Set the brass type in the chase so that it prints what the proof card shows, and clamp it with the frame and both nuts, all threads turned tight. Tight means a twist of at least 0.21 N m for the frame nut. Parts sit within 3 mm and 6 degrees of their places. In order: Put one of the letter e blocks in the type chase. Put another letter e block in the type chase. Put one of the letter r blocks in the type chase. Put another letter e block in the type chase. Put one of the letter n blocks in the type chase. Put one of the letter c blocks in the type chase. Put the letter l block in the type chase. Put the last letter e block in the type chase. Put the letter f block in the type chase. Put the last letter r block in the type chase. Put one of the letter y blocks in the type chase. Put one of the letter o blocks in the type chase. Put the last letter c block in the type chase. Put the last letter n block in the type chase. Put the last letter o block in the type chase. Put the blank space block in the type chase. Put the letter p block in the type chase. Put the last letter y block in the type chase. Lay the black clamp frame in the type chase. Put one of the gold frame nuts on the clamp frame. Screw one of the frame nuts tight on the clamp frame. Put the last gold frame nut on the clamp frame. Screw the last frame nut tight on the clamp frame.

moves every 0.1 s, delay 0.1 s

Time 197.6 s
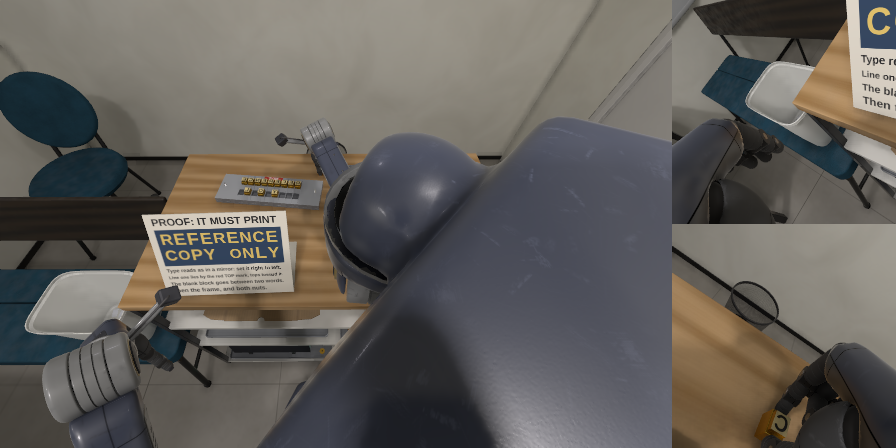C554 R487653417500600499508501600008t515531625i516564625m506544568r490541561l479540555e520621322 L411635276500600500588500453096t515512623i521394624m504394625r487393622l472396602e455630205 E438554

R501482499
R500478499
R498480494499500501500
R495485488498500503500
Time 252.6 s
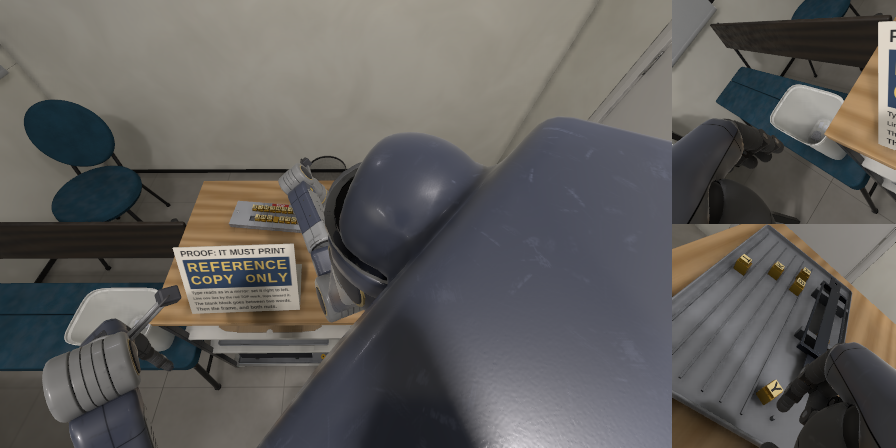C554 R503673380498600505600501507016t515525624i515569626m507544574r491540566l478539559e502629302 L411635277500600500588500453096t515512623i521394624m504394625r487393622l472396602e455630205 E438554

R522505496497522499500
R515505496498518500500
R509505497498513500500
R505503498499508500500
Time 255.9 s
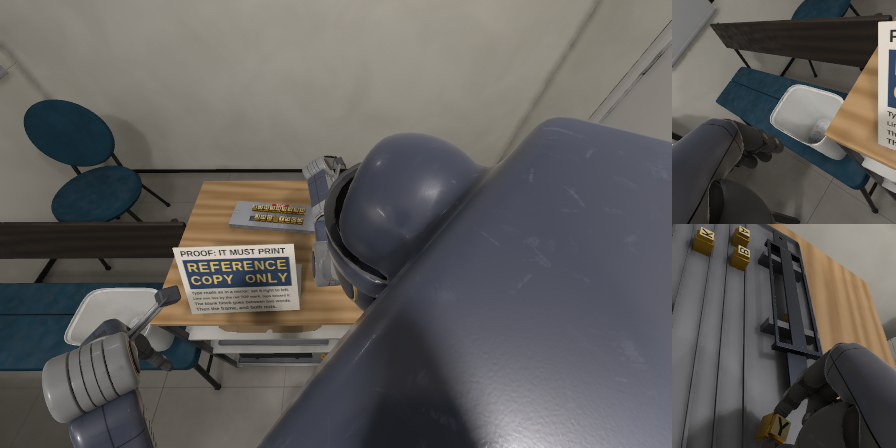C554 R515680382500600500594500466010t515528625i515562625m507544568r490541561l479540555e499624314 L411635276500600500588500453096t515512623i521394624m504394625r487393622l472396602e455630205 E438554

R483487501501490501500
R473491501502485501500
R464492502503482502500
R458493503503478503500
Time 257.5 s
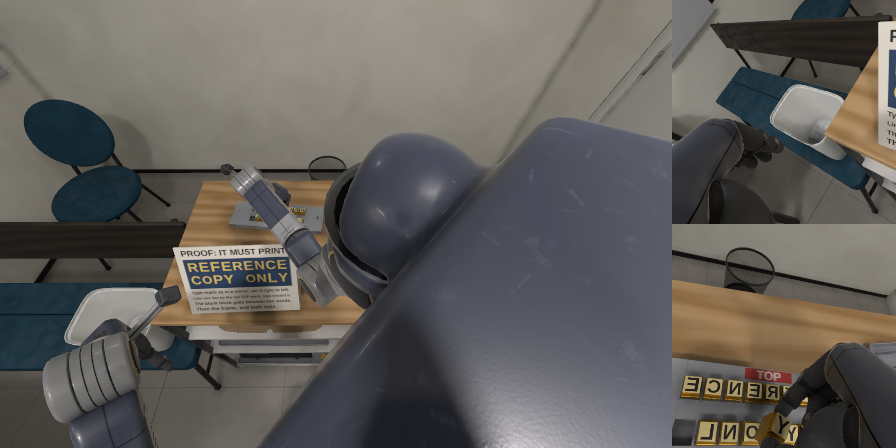C554 R442673390477597492539517590009t515529624i515562626m507544568r490542560l479541555e493624310 L411635277500600500588500453096t515512623i521394624m504394625r487393622l472396602e455630205 E438554

R471503504499480504500
R481504503499484503500
R489504502499489502500
R496502500500494501500
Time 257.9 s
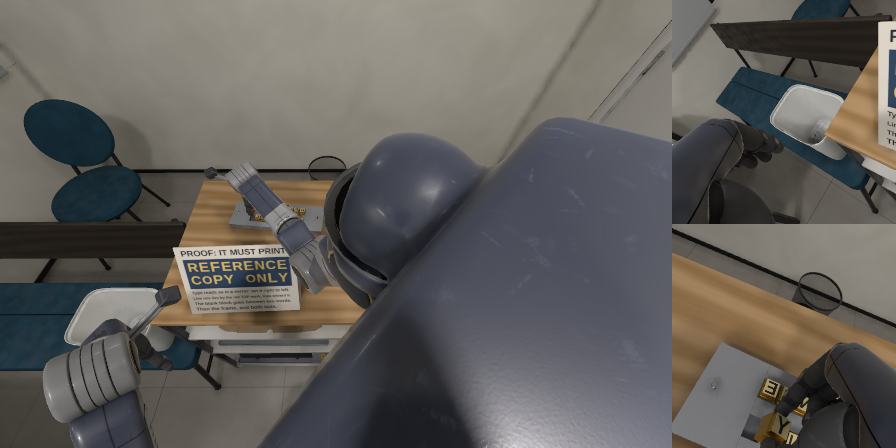C554 R430674392476596483513520597009t515529624i515562626m507544568r490542560l479541555e491622313 L411635277500600500588500453096t515512623i521394624m504394625r487393622l472396602e455630205 E438554

hold
hold
R501498499500501501500
R500499499
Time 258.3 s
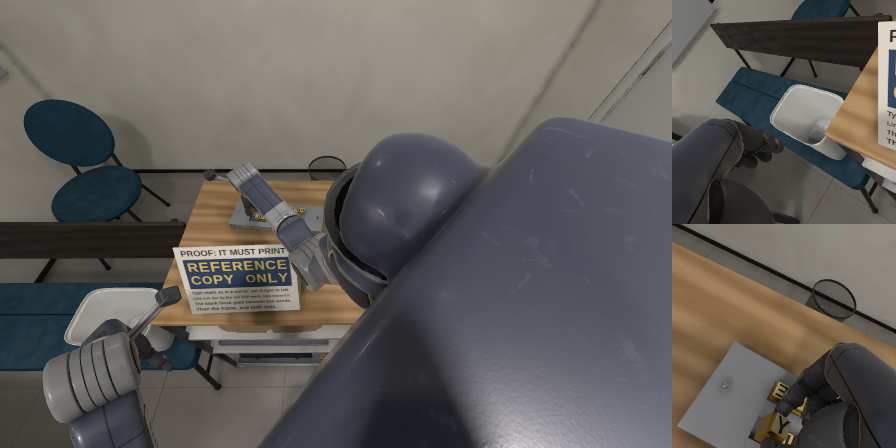C554 R429675392476595482507520598009t515529624i515562626m507544568r490542560l479541555e491622314 L411635276500600500588500453096t515512623i521394624m504394625r487393622l472396602e455630205 E438554

R500505499500500501500
R500510500500500502500
R500511500
R500508499
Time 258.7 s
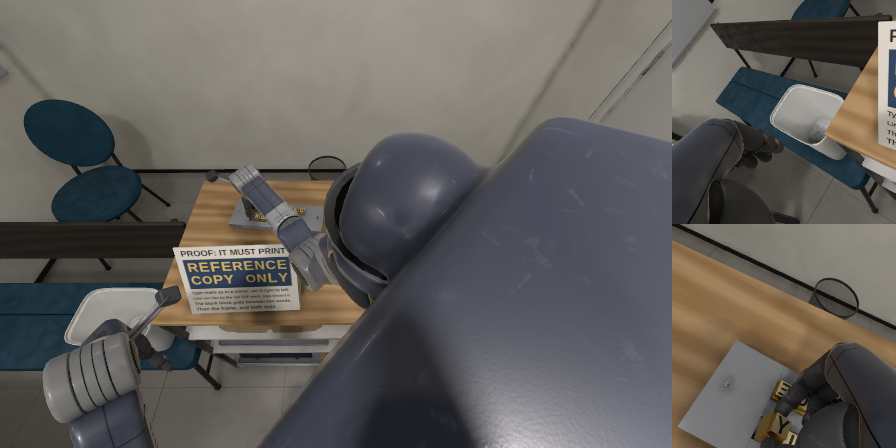C554 R429678392474595482507521598009t515529624i515562626m507544568r490542560l479541555e491622314 L411635277500600500588500453096t515512623i521394624m504394625r487393622l472396602e455630205 E438554

R500505498
R501503499
R503501500
R504499502501500499500
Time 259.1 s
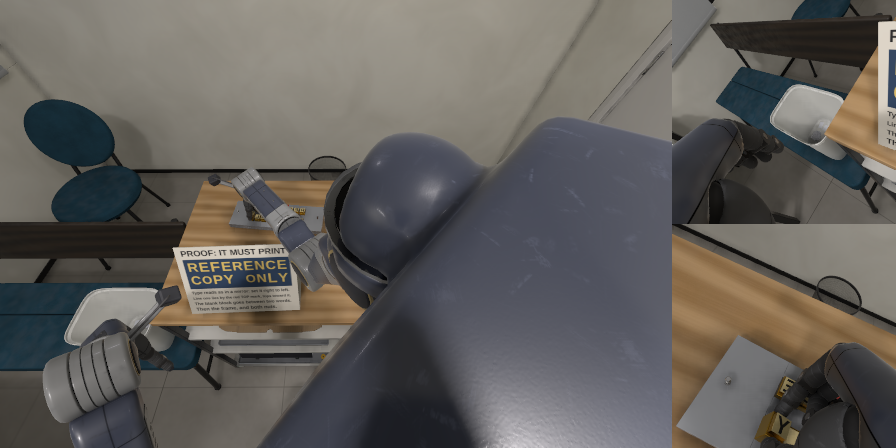C554 R429681392474595482507521598009t515529624i515562626m507544568r490542560l479541554e491622314 L411635277500600500588500453096t515512623i521394624m504394625r487393622l472396602e455630205 E438554

R501499499506500493500
R497500496510500487500
R494502495509500485500
R494502496506500485500
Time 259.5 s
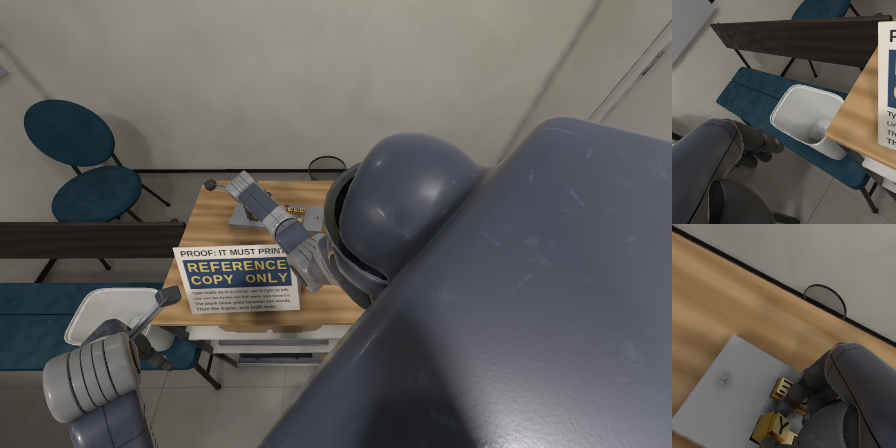C554 R429682392487599491509510599009t516529624i515562626m507544568r490542560l479541555e488620314 L411635277500600500588500453096t515512623i521394624m504394625r487393622l472396602e455630205 E438554

R496502497503500491500
R498501498
R500500498
hold
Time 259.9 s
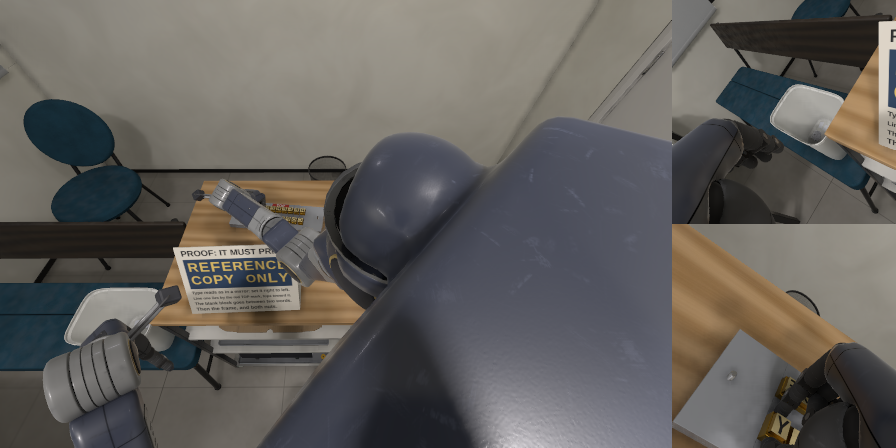C554 R428683392498600495510505599009t516529624i515562626m507544568r490542560l479541554e485619315 L411635277500600500588500453096t515512623i521394624m504394625r487393622l472396602e456630205 E438554

hold
hold
Rt500504499
Rt500501500i500499500
Rt500499500i500501500
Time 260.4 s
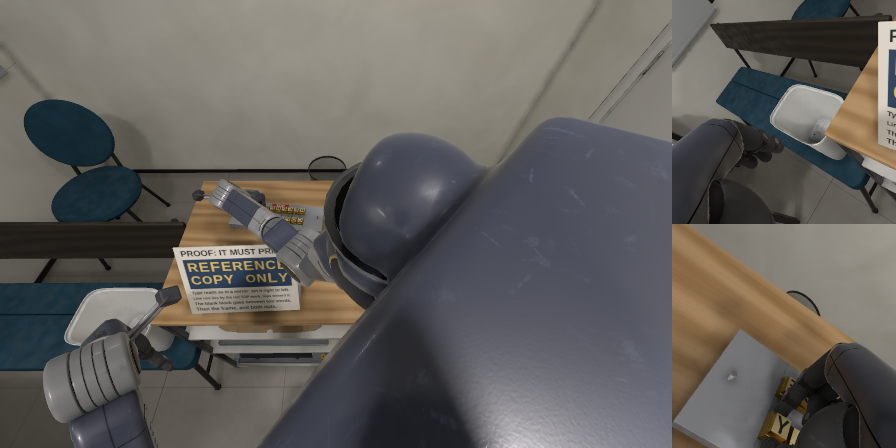C554 R428683392497600495510505599009t515529624i515562626m507544568r490542560l479541554e485619315 L411635277500600500588500453096t515512623i521394624m504394625r487393622l472396602e455630205 E438554

Rt500498500i500502500
Rt500497500i500504500
Rt500497500
Rt500499500i499504500
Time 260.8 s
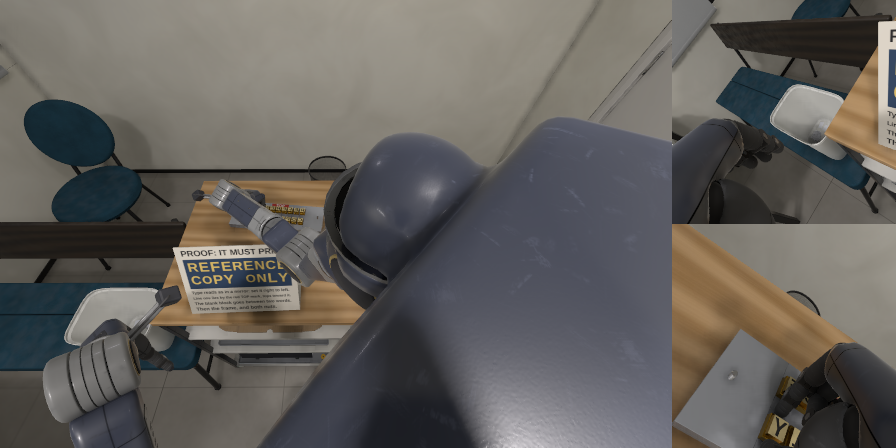C554 R428683392497600495510505599013t515526624i515564626m507544568r490542560l479541554e485619315 L411635277500600500588500453096t515512623i521394624m504394625r487393622l472396602e455630205 E438554

hold
Ri499503500
R501495499
R501489499i500502500
R501482499i500502500m500500502r500500502l500500502
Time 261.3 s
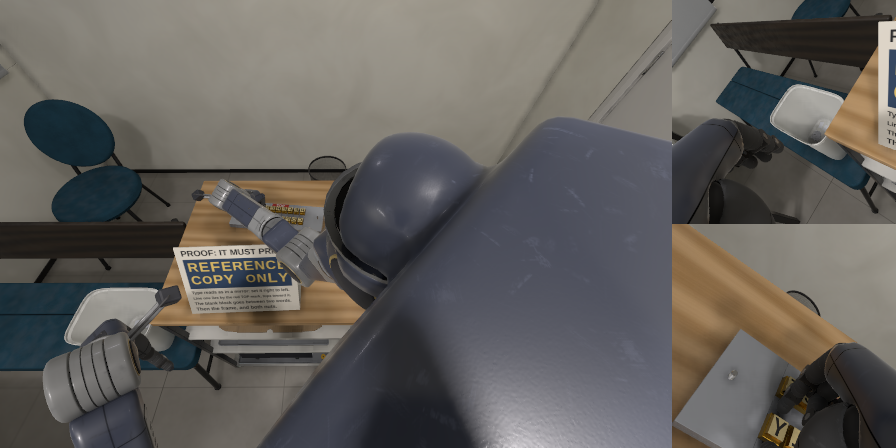C554 R428683392498600495510506599015t515526624i515568625m507544568r490542560l479541554e485619315 L411635277500600500588500453096t515512623i521394624m504394625r487393622l472396602e455630205 E438554

R500480499i500501500r500498503l500498503
R500487499i501500500m499501503r500499504
Ri500499500m499500502r500499503l501499503
R501498499i500499500m500500502
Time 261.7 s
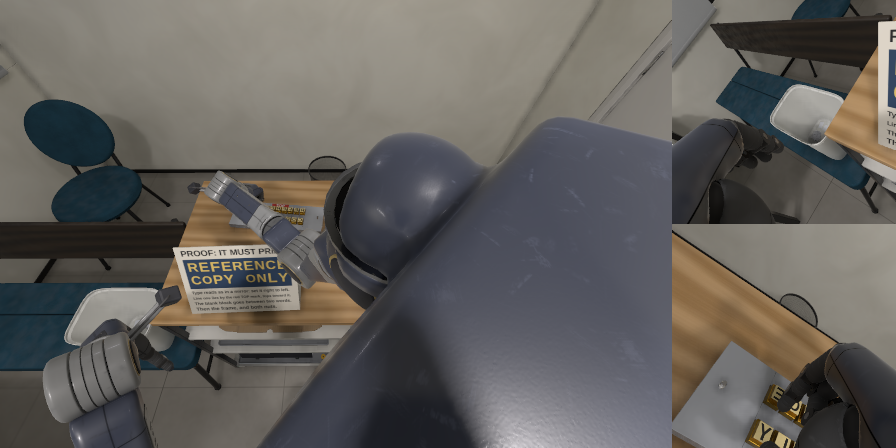C554 R428676392497600495510506599016t515526624i515569626m506544570r490540564l478539557e486619315 L411635277500600500588500453096t515512623i521394624m504394625r487393622l472396602e455630205 E438554

Rm500500502r500500502
Rm500500502l500500501
Rm500500502
Rt500496501i500505501m500500505
Rt499484502i501516502m499501520
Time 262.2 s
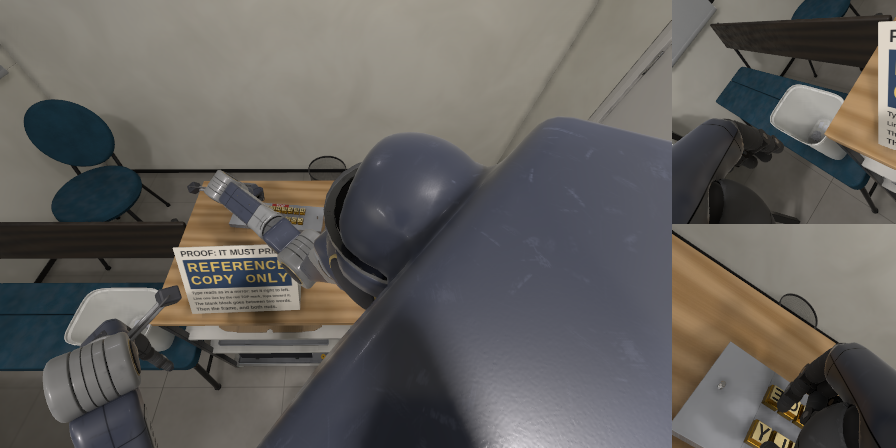C554 R428676392497600495510506599016t515526624i515569626m506544573r490540566l478539560e486619315 L411635277500600500588500453096t515512623i521394624m504394625r487393622l472396602e455630205 E438554

Rt500473501i504528500m498521542
Rt500470499i507526499m497551546
Rt501477497i506518498m501559530
Ri505510498m502537509
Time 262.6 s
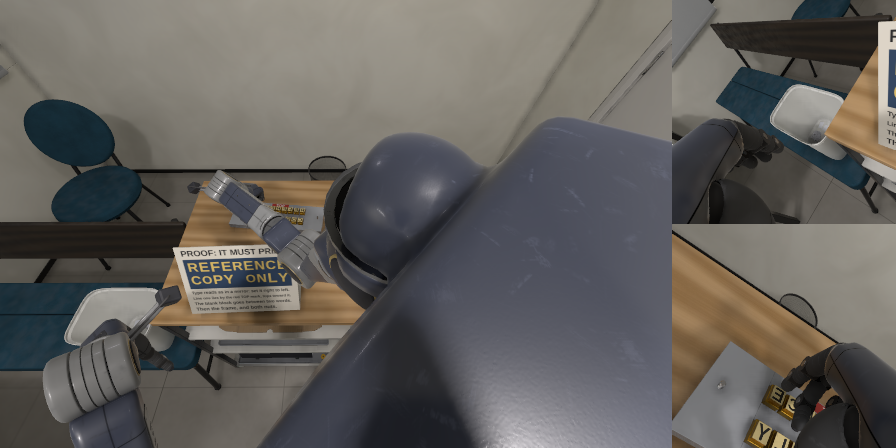C554 R428676392497600495510506599064t515501626i519596627m504564616r490540566l478539560e486619315 L411635277500600500588500453096t515512623i521394624m504394625r487393622l472396602e455630205 E438554

Rm502518499
hold
Rt500503501i500496501m500496500
R506496499501499499500t500511501i500490500m500495500
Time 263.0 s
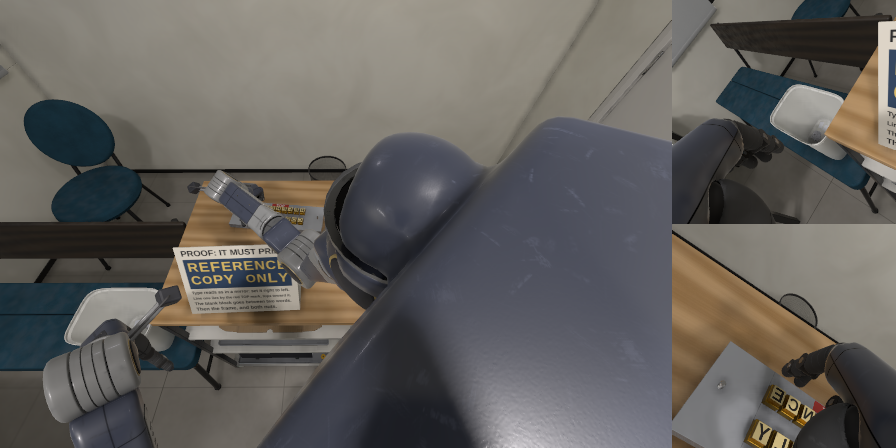C554 R428676392497600495510506599096t515488623i524604625m506605625r490540566l478539560e486619315 L411635277500600500588500453096t515512623i521394624m504394625r487393622l472396602e455630205 E438554

R513494499m500495500
R522494499501499500500t499505500i500500499m500495500
R530494500501498500500i500502500m500498500
R539495500500498500500t500505500i500497500m500496500r500500499l500500499
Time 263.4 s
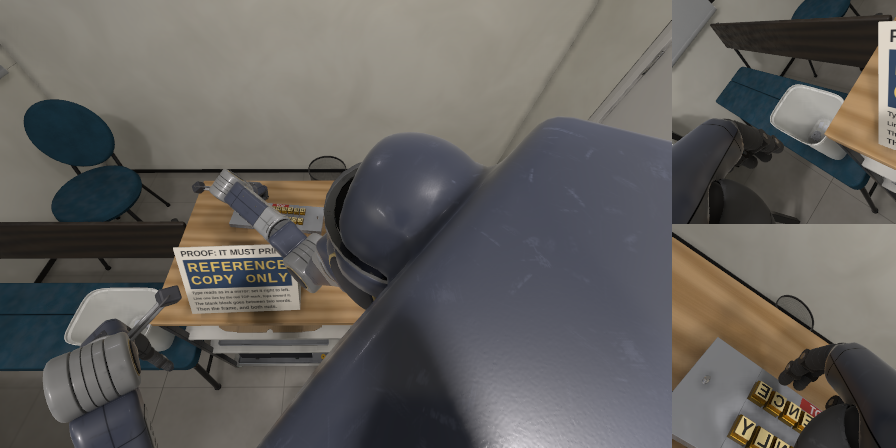C554 R433674392498600496509504600083t515499624i523595625m506598625r490540566l478539560e490622312 L411635277500600500588500453096t515512623i521394624m504394625r487393622l472396602e455630205 E438554

R546495500500498500500t500502500i500497500r500500501l501500500
R549496500501498500500t500504500i500499500r500500499l501500499
R550496500501498500500t500498500r500500501l501500500
R551497500501498500500
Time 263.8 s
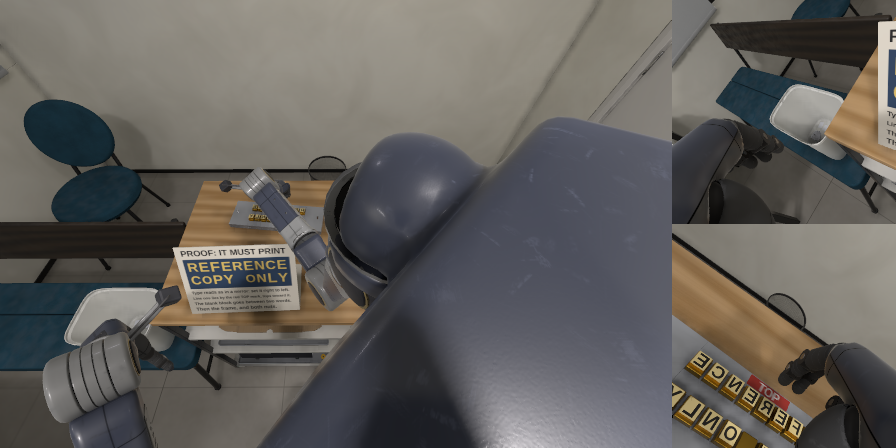C554 R452672393498600497505503600078t515501624i523594626m506595625r490540566l479539559e500628305 L411635277500600500588500453096t515512623i521394624m504394625r487393622l472396602e455630205 E438554

R551498499501498500500
R551498498500498499500
R550498497500498499500
R550498496501498500500
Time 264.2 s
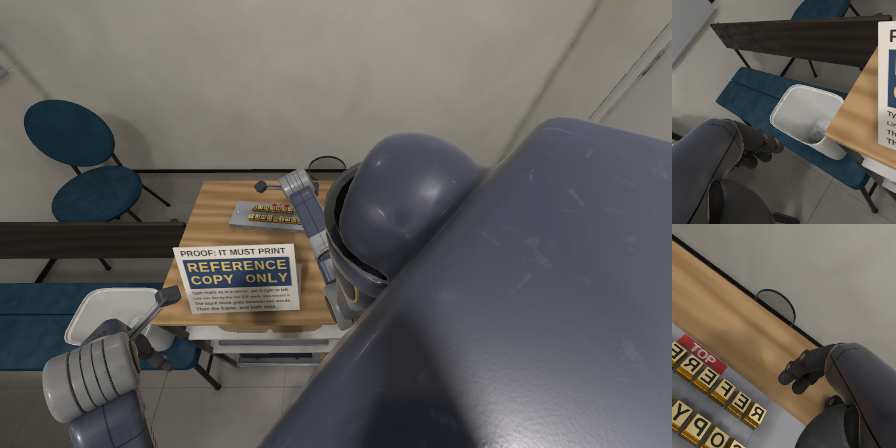C554 R475672393499600497502503600081t515499624i523595626m506595625r490540566l479539559e508631297 L411635277500600500588500453096t515512623i521394624m504394625r487393622l472396602e455630205 E438554

R551498496501498500500
R551499495501498500500
R551499494501498499500
R551499493501498499500
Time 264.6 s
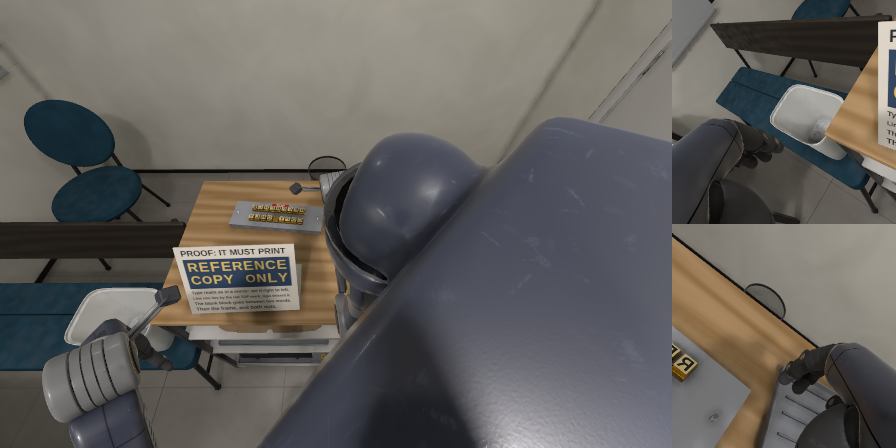C554 R497671391499600499499501600081t515499624i523595626m506595625r490540566l479539559e511632290 L411635277500600500588500453096t515512623i521394624m504394625r487393622l472396602e455630205 E438554

R550500492500498500500
R550500492501498500500
R550500491501498500500
R550501489501498500500
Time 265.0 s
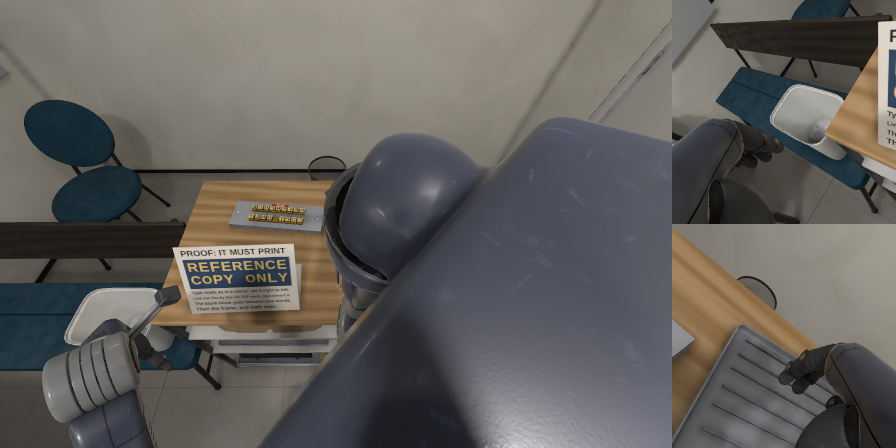C554 R520671388499600500496500600081t515499624i523595626m506595625r490540566l479539559e512632287 L411635277500600500588500453096t515512623i521394624m504394625r487393622l472396602e455630205 E438554

R550501489500498499500
R550501489500498499500
R549502489501498500500
R548503488501498500500e509498513
